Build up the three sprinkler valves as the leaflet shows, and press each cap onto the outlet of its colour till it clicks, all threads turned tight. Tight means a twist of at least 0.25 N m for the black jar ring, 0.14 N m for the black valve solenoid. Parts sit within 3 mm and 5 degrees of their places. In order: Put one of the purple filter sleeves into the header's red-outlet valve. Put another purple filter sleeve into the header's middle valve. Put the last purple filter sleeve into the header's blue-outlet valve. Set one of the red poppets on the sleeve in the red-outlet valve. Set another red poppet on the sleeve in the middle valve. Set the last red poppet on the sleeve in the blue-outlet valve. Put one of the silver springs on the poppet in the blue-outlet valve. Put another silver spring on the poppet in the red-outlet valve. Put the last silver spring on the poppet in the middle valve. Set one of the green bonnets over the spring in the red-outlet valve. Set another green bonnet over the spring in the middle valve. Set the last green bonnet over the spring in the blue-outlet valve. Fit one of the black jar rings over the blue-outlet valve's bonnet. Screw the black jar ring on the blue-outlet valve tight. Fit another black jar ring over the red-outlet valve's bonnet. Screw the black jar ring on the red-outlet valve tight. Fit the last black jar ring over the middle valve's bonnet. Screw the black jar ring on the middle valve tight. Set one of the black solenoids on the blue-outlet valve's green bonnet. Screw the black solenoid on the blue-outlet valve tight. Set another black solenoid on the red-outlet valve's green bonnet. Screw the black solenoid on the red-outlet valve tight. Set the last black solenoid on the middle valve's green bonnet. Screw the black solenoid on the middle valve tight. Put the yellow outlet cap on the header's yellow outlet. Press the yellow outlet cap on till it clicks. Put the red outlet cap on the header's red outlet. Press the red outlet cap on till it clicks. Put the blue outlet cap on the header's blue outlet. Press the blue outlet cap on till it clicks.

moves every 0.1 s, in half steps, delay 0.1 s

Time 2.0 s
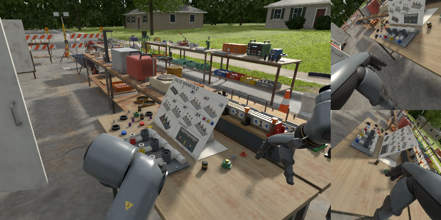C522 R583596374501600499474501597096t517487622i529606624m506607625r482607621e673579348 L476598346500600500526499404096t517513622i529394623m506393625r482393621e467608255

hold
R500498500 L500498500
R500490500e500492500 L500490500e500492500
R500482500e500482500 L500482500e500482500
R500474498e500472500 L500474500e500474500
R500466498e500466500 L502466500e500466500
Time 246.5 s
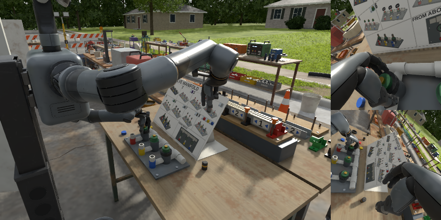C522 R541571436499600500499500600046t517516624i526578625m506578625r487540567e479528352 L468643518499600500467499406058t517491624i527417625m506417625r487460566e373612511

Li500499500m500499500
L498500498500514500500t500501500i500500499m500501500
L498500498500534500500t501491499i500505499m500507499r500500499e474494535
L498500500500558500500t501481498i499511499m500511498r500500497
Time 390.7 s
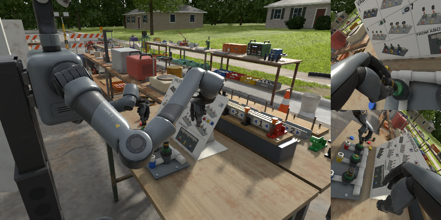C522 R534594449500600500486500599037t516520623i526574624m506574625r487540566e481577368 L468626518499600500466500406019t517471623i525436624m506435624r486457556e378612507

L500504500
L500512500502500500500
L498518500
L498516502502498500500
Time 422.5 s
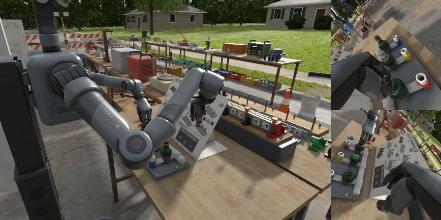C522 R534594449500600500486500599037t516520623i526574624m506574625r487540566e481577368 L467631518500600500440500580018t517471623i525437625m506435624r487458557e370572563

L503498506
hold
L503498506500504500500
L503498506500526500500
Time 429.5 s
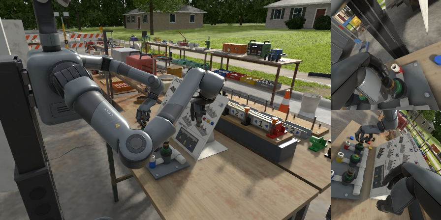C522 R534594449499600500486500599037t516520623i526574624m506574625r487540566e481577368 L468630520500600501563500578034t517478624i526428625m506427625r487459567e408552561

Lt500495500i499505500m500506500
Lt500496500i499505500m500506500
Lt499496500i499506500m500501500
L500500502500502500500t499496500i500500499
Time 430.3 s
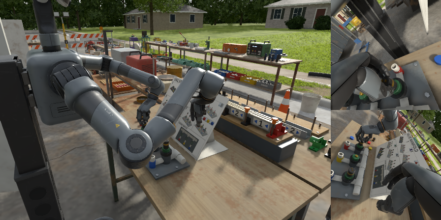C522 R534594449499600500486500599037t516520623i526574624m506574625r487540566e481577368 L468630520500600500564500577021t517470624i525434625m506433625r487459566e408552560

Lt502477491i499516495m500513495
Lt503474490i499517495m500514495r500500497
Lt504471488i499518494m500515494r500500497
L502500502500502500500
L502500502500512500500r500500497e509490496
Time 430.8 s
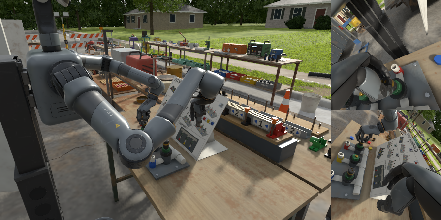C522 R534594449500600500486500599037t516520623i526574624m506574625r487540566e481577368 L468630520500600500564500577019t517469623i525435625m506434625r487459562e408553560

L502500502500522500500
L502500500500536500500
L502500500502550500500t502472488r500499497
L502502502502554500500
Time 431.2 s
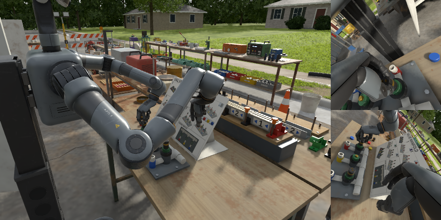C522 R534594449499600500486500599037t516520623i526574624m506574625r487540566e481577368 L468630520500600500579500561018t521469623i525434625m506435624r487459560e414552557

L500502502500552500500
L501502504500544500500t494473488i498520493m500512494r500499499
L501502506502534500500
L500502508502520500500t489474489i498521493m500510495r500499499
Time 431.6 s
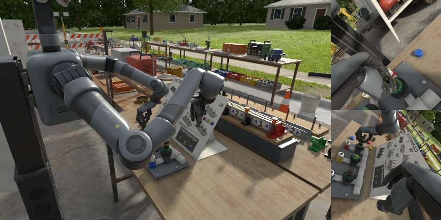C522 R534594449500600500486500599037t516520623i526574624m506574625r487540566e481577368 L469631519500600500595500532016t527468622i525433625m506437624r487458557e418552554

hold
Lt486474489
hold
Lt491480493i499517495m500507497
Lt495493498i500506499m500503499
Lt500501500i500499500m500499500
Lt500501500i500499500m500498500
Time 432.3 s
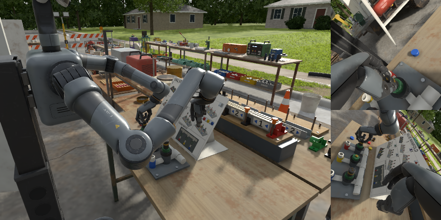C522 R534594449499600500486500599037t516520623i526574624m506574625r487540566e481577368 L469630519500600499596500528017t529468622i525432625m506437624r486457556e418552553

L500502508502502502500t499502500i500499500m500498500
Lt500503500i500498500m500499500
L499500504502500500500t498506500i500495499m500496499r500501502
Lt494510501i501493499m500491499r500501505
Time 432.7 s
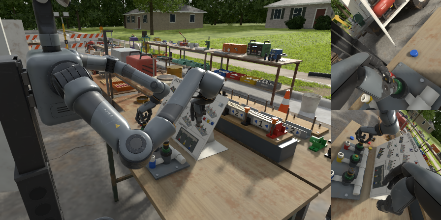C522 R534594449499600500486500599037t516520623i526574624m506574625r487540566e481577368 L469631519499600500596500527023t528470622i526429625m506433625r486457556e418552553

L498500502500494500500t492509501i500496499m500490499r500503506e500494502
L498500500498476500500t492507501m500493500r500502507e493496507
L500496500500458500500t494504500m500498501r500501505
L498494500500442498500m500501501r500500504
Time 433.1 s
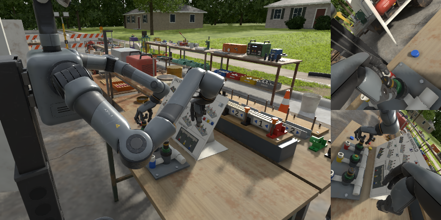C522 R534594449499600500485500599037t516520623i526574624m506574625r487540566e481577368 L468631520499600501592500539040t520480624i526425624m506423624r487460564e416552555

L496490499500430498500t498501500
L496486499498426498500e451490534
L498482500498426500500m500501500
L498478498500432500500
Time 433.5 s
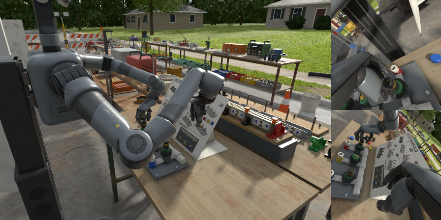C522 R534594449499600500486500599037t516520623i526574624m506574625r487540566e481577368 L468628520500600501560499580041t517482623i526425624m506424625r487460566e406550562

L498476500500442498500
L495464515498454498500
L490458534498462500500
L486474568500460500500e441468521
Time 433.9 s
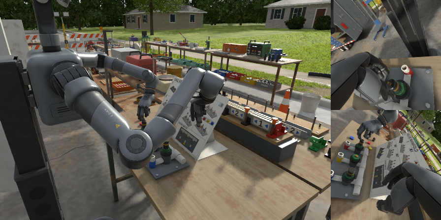C522 R534594449499600500486500599037t516520623i526574624m506574625r487540566e481577368 L468621522500600501522499598040t517482624i526425624m506425625r487460566e394546568

L480500599500454500500
L479520616498448500500
L478532618498444500500
L478534620500442500500e442496505
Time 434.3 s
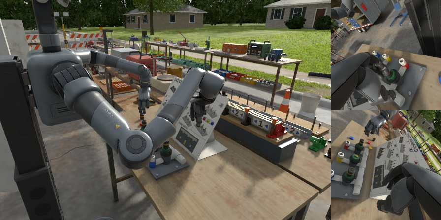C522 R534594449499600500486500599037t516520623i526574624m506574625r487540566e481577368 L463622544500600500485500599040t517482624i526425624m506425625r487460566e379543571

Re500502502 L478536618500440500500e452494503
L479536616500438500500e462496501
L480536618500438500500
L479534614502440500500
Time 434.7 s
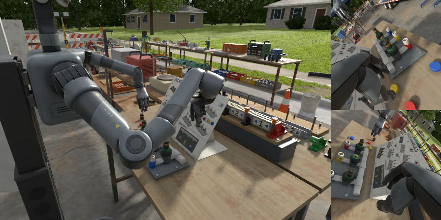C522 R534594449499600500486500599037t516520623i526574624m506574625r487540566e481577368 L458630570499600500442500581040t517482624i526425624m506425625r487460566e370543571

L478534608502442500500
L483528593500446500500
L488526576500452500500
L492528552502458500500e498500500
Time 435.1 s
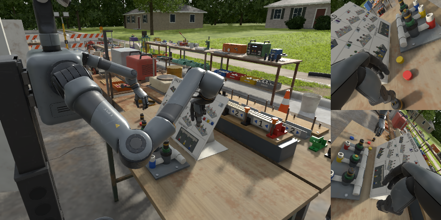C522 R534594450500600500486500599037t516520623i526574624m506574625r487540566e481577368 L454637593499600500413499549040t517482624i526425624m506425625r487460566e367546571

L494526532502466500500
L497514517502482500500
L499506504500494500500
hold
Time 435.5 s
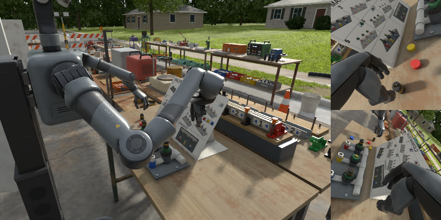C522 R534594449499600500486500599037t516520623i526574624m506574625r487540566e481577368 L452641599499600500405499530040t517482624i526425624m506425625r487460566e367545571

L500500498
L500502498
L501518496
L503536493500502500500
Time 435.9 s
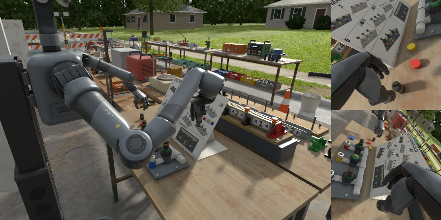C522 R534594449500600500486500599037t516520623i526574624m506574625r487540566e481577368 L452643599499600500405499530040t517482624i526425624m506425625r487460566e367546571

L503546493
L502548498
L500542500500502498500
L500532500
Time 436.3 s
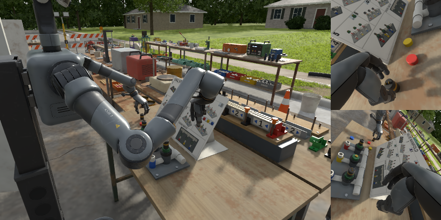C522 R534594449499600500486500599037t516520623i526574624m506574625r487540566e481577368 L453653598500600500405500532040t517482624i526425624m506425625r487460566e371554570

L500518500
hold
hold
hold
Lt500495500i500504500m500505500
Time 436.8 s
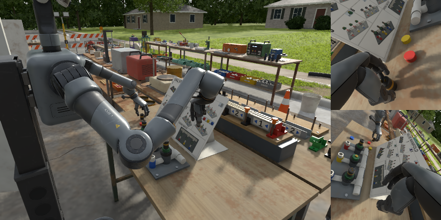C522 R534594449499600500486500599037t516520623i526574624m506574625r487540566e481577368 L453656598500600500405500532040t517482624i526425624m506425625r487460566e371555569

hold
Li500504500m500505500
Lt500496500i500504500m500505500
Lt500496500i500504500m500505500
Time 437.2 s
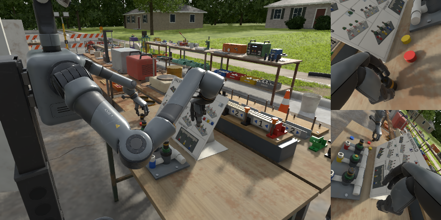C522 R534594449499600500486500599037t516520623i526574624m506574625r487540566e481577368 L453656598500600500405500532030t517477624i526429624m506431625r487460566e371555569

Li500504500m500505500
Lt500496500i500504500m500505500
Lt500499500i500504500m500501500
Lt500501500i500504500
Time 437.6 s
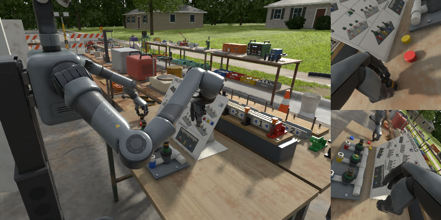C522 R534594449499600500486500599037t516520623i526574624m506574625r487540566e481577368 L453655598500600500405500532023t517474624i525434624m506435625r487460566e371555569

Li500504500
Lt500492498i500501499m500505498
Lt501479495i500506498m500510497r500500498
Lt502478494i500506498m500510497r500500497
